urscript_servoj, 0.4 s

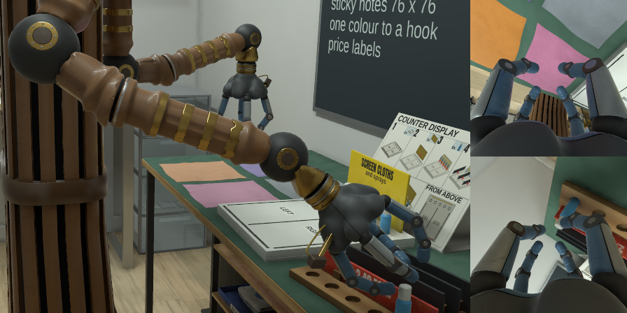R joints -27 -43 43 104 20 -23 -78, 402 -609 132, 71 -29 -64, 38 92 1, 38, tips 0 -22 179, 45 0 179, 0 35 179, -32 0 179. L joints 9 -6 4 114 0 -108 152, 470 330 179, 0 0 -100, 97 -26 0, 60, tips 0 40 179, 40 0 179, 0 -40 179, -40 0 179. Torso joints 642. Base. Camera -239 -1459 548, 35 91 -23, 94 -35 4
servoj([-0.4627, -0.7458, 0.7544, 1.8221, 0.3438, -0.3996, -1.3599]) # right
rq_move(206) # right
set_thumb([0.000, -0.022, 0.179]) # right
set_index([0.045, 0.000, 0.179]) # right
set_middle([0.000, 0.035, 0.179]) # right
set_ring([-0.032, 0.000, 0.179]) # right
servoj([0.1519, -0.1076, 0.0685, 1.9974, 0.0072, -1.8867, 2.6610]) # left
rq_move(177) # left
set_thumb([0.000, 0.040, 0.179]) # left
set_index([0.040, 0.000, 0.179]) # left
set_middle([0.000, -0.040, 0.179]) # left
set_ring([-0.040, 0.000, 0.179]) # left
set_torso([0.642])
set_base([0.000, 0.000, 0.0000])

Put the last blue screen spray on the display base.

servoj([-0.4643, -0.7317, 0.7485, 1.7888, 0.3342, -0.3787, -1.3613]) # right
rq_move(205) # right
set_index([0.044, 0.000, 0.179]) # right
set_middle([0.000, 0.035, 0.178]) # right
set_ring([-0.032, 0.000, 0.178]) # right
rq_move(176) # left
set_base([0.000, 0.000, -0.0001])
